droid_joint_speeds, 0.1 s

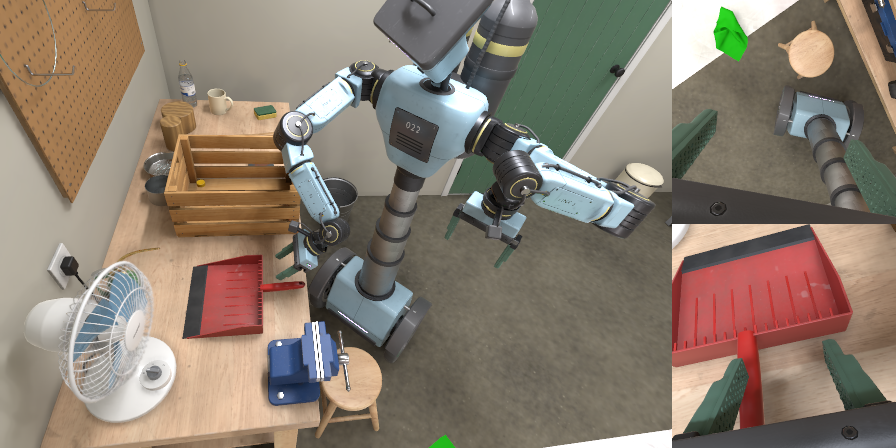R joints 83 7 -120 80 51 -87 133, 532 -117 943, 49 -50 -71, -71 -70 0, 65. L joints 109 65 -85 113 107 -107 52, 372 314 1241, 0 0 -100, 0 -100 0, 110. Torso joints 401. Camera 1022 336 1851, -59 -35 -73, -60 79 11

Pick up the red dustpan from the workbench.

[-0.11, -0.26, 0.07, -0.41, 0.02, 0.03, -0.14, 0.41, 0.00, -0.01, 0.00, 0.00, 0.00, 0.00, 0.02, 0.00, 0.000]
